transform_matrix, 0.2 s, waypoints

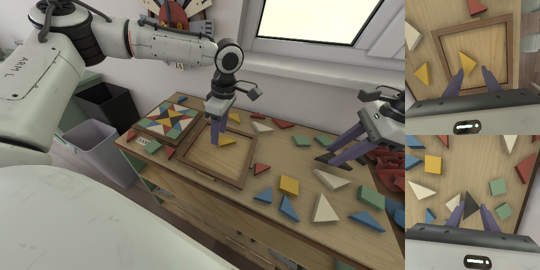R 554 -223 69, 0 12 -99, 100 1 0, 48. L 471 138 66, 0 0 -100, -100 4 0, 56. Base. Head 27 46. Camera 142 36 423, 62 31 -72, 45 -89 0
right matrix: -0.010 1.000 -0.004 0.554 0.992 0.011 0.124 -0.223 0.124 -0.003 -0.992 0.069; gripper: 0.048
left matrix: -0.035 -0.999 0.003 0.471 -0.999 0.035 -0.005 0.138 0.005 -0.003 -1.000 0.066; gripper: 0.056
base: 0.000 0.000 0.000
head: 0.469 0.808

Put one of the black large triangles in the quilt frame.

right matrix: 0.069 0.998 0.007 0.549 0.990 -0.069 0.121 -0.204 0.121 -0.001 -0.993 0.072; gripper: 0.043
left matrix: -0.119 -0.993 -0.003 0.460 -0.993 0.119 -0.012 0.169 0.013 0.002 -1.000 0.069; gripper: 0.048
head: 0.471 0.806
